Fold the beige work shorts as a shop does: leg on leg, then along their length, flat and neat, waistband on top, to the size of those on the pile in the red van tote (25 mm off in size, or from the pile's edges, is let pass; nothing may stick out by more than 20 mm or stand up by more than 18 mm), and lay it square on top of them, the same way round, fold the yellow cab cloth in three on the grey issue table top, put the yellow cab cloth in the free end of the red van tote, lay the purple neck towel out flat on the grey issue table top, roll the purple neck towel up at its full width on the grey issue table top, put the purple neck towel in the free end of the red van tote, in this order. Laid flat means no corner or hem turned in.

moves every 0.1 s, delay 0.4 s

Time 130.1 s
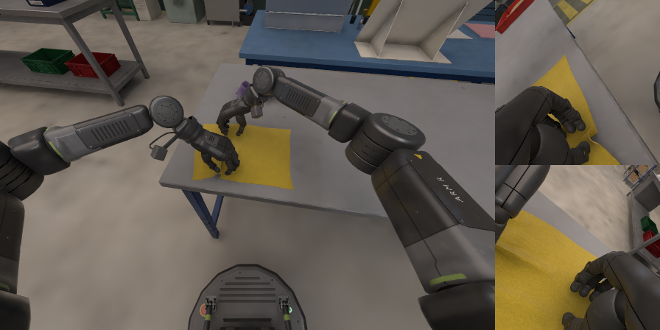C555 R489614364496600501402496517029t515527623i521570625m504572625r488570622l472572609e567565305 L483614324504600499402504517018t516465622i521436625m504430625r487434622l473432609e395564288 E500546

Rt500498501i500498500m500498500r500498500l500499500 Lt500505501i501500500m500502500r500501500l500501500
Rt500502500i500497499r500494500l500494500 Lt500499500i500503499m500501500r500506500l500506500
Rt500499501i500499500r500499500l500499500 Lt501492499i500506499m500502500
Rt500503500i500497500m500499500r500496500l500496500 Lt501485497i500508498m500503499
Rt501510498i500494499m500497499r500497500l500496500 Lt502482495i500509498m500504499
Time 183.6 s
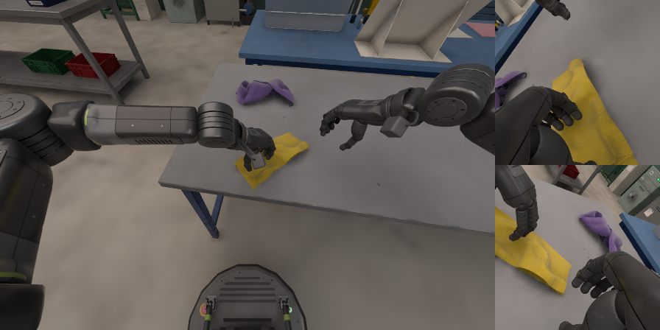C556 R561588331495600507442491581047t514516624i521578626m504578626r487578622l472580609e633556256 L511609327502600502424503435056t515489624i521418625m504418625r487417622l472415609e413552300 E500546

L499506499
L499506499
Lt501500500
hold
Lm501499500
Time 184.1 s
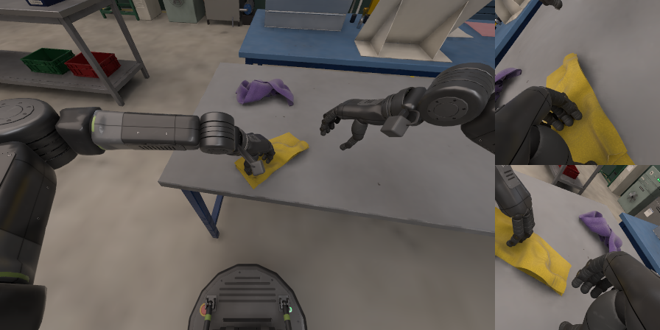C555 R561587331495600507442491581047t514516624i521578626m504578626r487578622l472580609e633556256 L511613327502600502424503435057t514489624i521418625m504418625r487417622l472415609e413554300 E500546

hold
R499498499 Lt502500501
Lt501496501i500502500m500501500r500505500l500505500
Lt501490500i500505500m500503500r500506500l500506500
Lt501484499i499508500m500504500
Lt502482498i499508499m500505499l500503500
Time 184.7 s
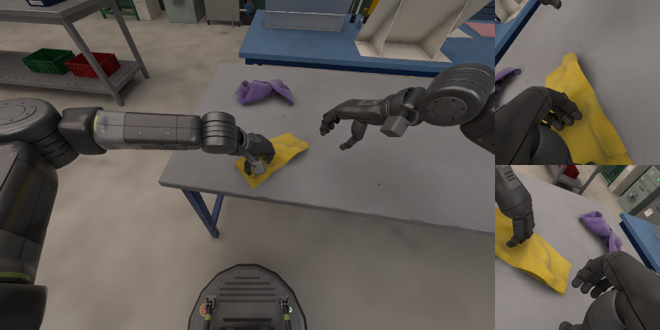C555 R561588331495600507442491581047t514516624i521578626m504578626r487578622l472580609e633556256 L511613327502600501424502435057t514490624i521418625m504417625r487417622l472415609e413554301 E500546

Lt502480497i500509499m500507499r500504500l500504500
Lt502490498r500505500l500505500
Lt501497500i500503500
Lt500507502i500498501m500500501r501500500l500499500
Lt500513503i500494501m500498501r500496500l500496500
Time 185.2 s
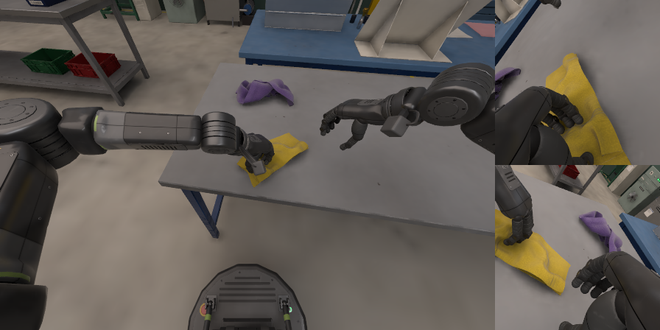C555 R561587331495600507442491581047t514516624i521578626m504578626r487578622l472580609e633556256 L511613327502600502424502435032t515472622i521427624m504423624r487424622l472422609e413554301 E500546

Lt500515503i500493501m500497501r500495500l500495500
Lt500515502
Lt500515501i500496500m499498500
Lt500514501i500498500
Lt501513501i500499500
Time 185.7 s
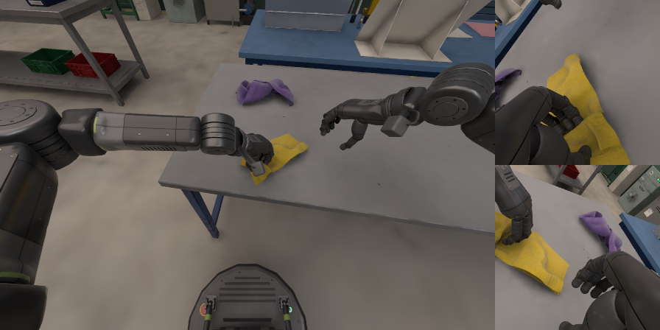C555 R561587331495600507442491581047t514516624i521578626m504578626r487578622l472580609e633556256 L511613327503600502424503436033t515473623i521425625m504424625r487424622l472422609e413554301 E500546

Lt501500501i500501500r500505500l500505500
Lt501488499i500506499m501503499
Lt502477496i500511498m501506499
Lt503470492i500514497m500508498
Lt503474492i500514498m500508499r500503500l500503500
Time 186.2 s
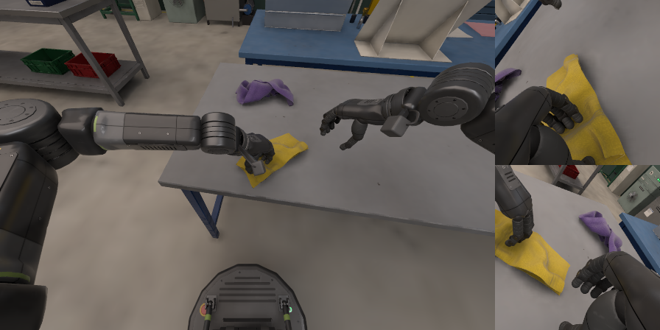C555 R561587331495600507442491581047t514516624i521578626m504578626r487578622l472580609e633556256 L511613327502600502424503436046t514484624i521422625m503423625r487424622l472422609e413554301 E500546

Lt502490497i500508499r500505500l500505500
Lt500503503i500502501m500503501r500506500l500506500
Lt499506504r500506500l500506500
Lt499508504i500500501r500505500l500505500
Lm500502501
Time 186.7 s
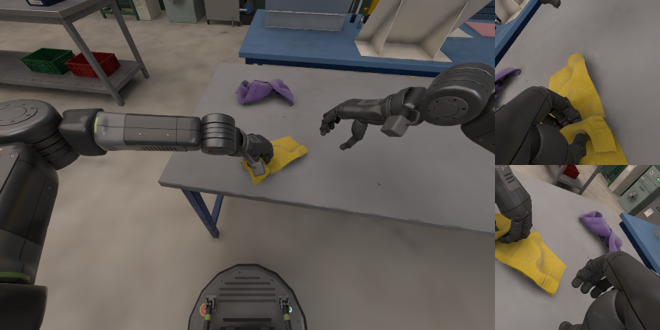C556 R561587331495600507442491581047t514516624i521578626m504578626r487578622l472580609e633556256 L511613327503600502424503436006t517455618i521436623m504432623r487430622l472428609e413555300 E500546

Lt499507502i500498501m500500501r500499500l501500500
Lt499512502i500495501m500498501r500495500l500495500
Lt499514502i500493501m500496501r500493500l500493500
Lt500513502i500493501m500496501r500494500l500494500
Lt500512502i500494501m500496501
Lt500511502
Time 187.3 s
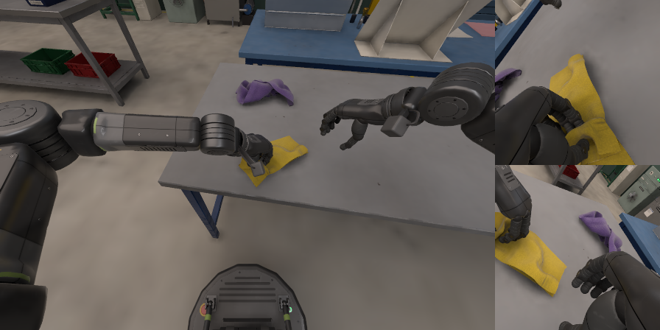C555 R561587331495600507442491581047t514516624i521578626m504578626r487578622l472580609e633556256 L511613327503600502424504436014t516463622i521436624m504433625r487436622l472434609e413555300 E500546

Lt501511502i500496501m500497501
Lt501505501i500499500m500499500r500503500l500502500
Lt501496499i500503499m500502499r500506500l500506500
Lt501489498i500507499m500504499
Lt502483496i500510498m500506499
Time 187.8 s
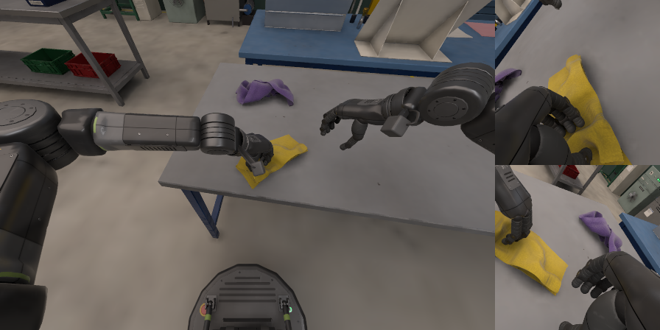C555 R561587331495600507442491581047t514516624i521578626m504578626r487578622l472580609e633556256 L511613327503600502424503436032t514475624i521428626m504429626r487429622l472427609e413554301 E500546

Lt503478493i500512497m500507498
Lt503479492i500513496m500507498r500502500l500502500
Lt501489496i500508498r500503500l500503500
Lt501493498m500503500r500503500
Lm500503500r500503500l500502500
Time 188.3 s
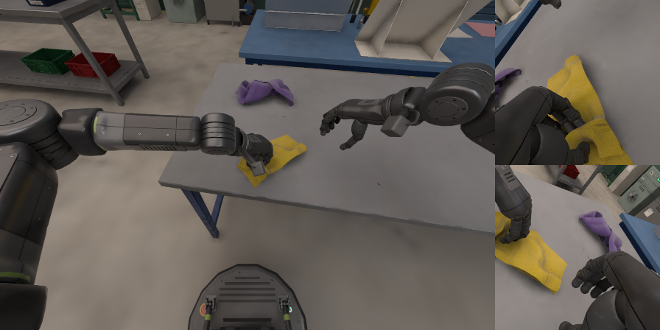C556 R561587331495600507442491581047t514516624i521578626m504578626r487578622l472580609e633556256 L511613327503600502424503436008t516459620i521437624m504435624r487434622l472433609e413555300 E500546

Lt501491497i499509498m500505499l500502500
Lt501489496i499510497r500502500l500502500
Lt502485494i499513496m500506498r500502500l500502500
Lt503480491i500516495m501508498
Lt503479489i500517494r500502500
Lt503479489i499518494m500508497l500502500
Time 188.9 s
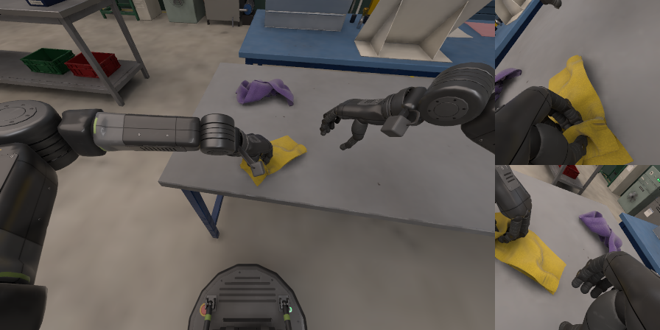C555 R561587331495600507442491581047t514516624i521578626m504578626r487578622l472580609e633556256 L511613327503600502424504436005t516457620i521438624m504437624r487439622l472437609e413555300 E500546

Lt503478489i498518494m500509497r500502500
hold
Li500519493r500502499l500502500
Lt504477488i500520493m500509497r500503499
hold
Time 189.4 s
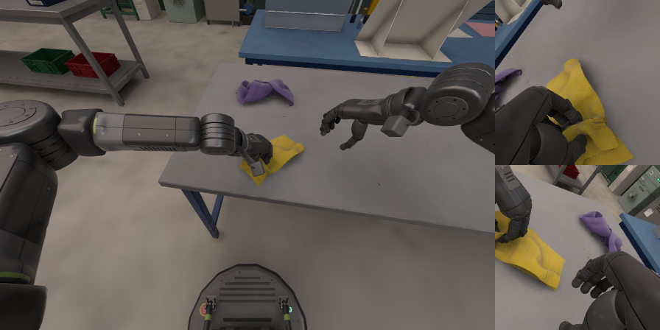C555 R561587331495600507442491581047t514516624i521578626m504578626r487578622l472580609e633556256 L511613327503600502424504436002t515455620i520438625m504439624r487441622l472440609e413555300 E500546

Lm500509496l501501500
Lt504476487i500520492m501510496l501501500
hold
Ll500501500
Lt504475487r500502500
hold
L498503498
L498500498
L498496498i497520492
L499490498
L499485499500499500500l500501500
L499481499t504475487i500521492
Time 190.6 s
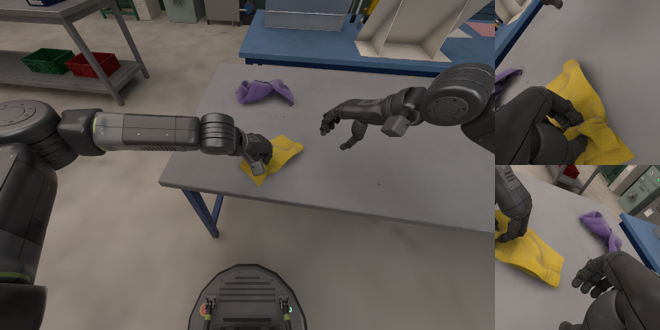C556 R561587331495600507442491581047t514516624i521578626m504578626r487578622l472580609e633556256 L511613327503600502424504435001t516456621i523439625m505440625r487444622l473443609e413554300 E500546

L501479500501497499500
L503476503502496499500m500510496r501502500
L507474505502495498500t504474486
L509472508502494498500i500522491m500511495l500501500e509485503
L512469510502494498500e513483504
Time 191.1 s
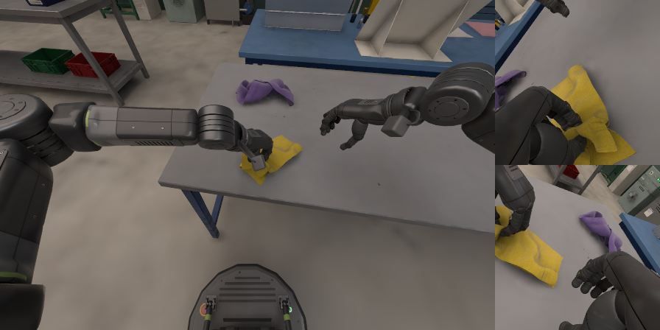C556 R561587331495600507442491581047t514516624i521578626m504578626r487578622l472580609e633556255 L511606327503600502425504434001t515455621i520439626m505440625r487445622l473444609e412551300 E500546

L514468511503494498500e514482504
L513471510502496498500
L510476509502497498500
L506485505501498499500
L502493502
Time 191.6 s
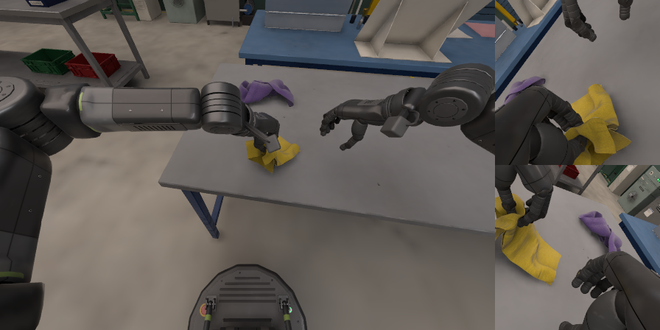C555 R561588331495600507442491581047t514516624i521578626m504578626r487578622l472580609e633556256 L516594332506600506431508428001t515456621i520439626m504441625r488445622l472445609e417545302 E500546

hold
hold
hold
hold
L500492502501498499500
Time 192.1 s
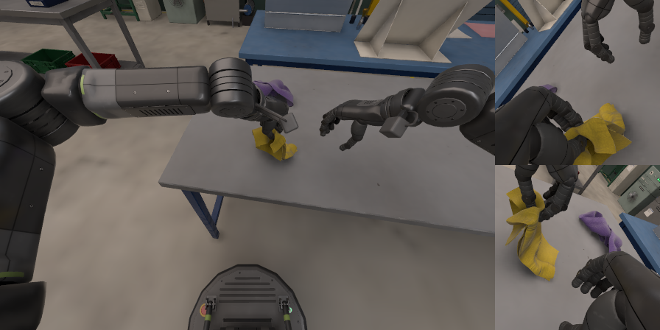C555 R560588331495600507442491581047t514516624i521578626m504578626r487578622l472580609e633556256 L519587334507599508434510426001t515456621i520439626m504441625r488445622l472445609e420542303 E500546

L502484506502495499500
L504473510502492498500
L505467512503490498500
L503463514503488498500
L503463513504488498500e513478499
L501464511504488498500e512478498
L501465508504488498500t505474486e511478497
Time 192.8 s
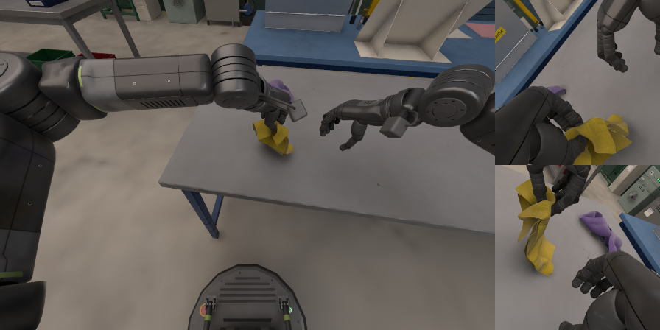C555 R561588331495600507442491581047t514516624i521578626m504578626r487578622l472580609e633556256 L521579338508599511441514420001t515455621i520439626m504441625r488445622l472445609e423538303 E500546

L499465506504487498500
L498467505504486498500
L494468504504486499500
L489469504504486499500
L484469504504485499500
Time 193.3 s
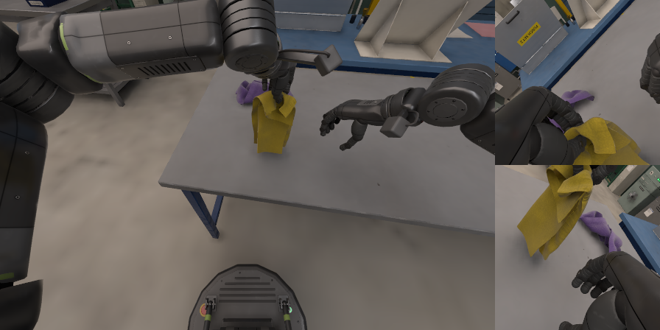C555 R560588331495600507442491581047t514516624i521578626m504578626r487578622l472580609e633556256 L522562344508598519459520411001t514455621i521439626m504441625r488445622l472445609e429527302 E500546

L481470505504485499500
L478471505504485499500e500480491
L476473504503486500500r500502499e498482491
L478477503503488500500
L483483502502491500500
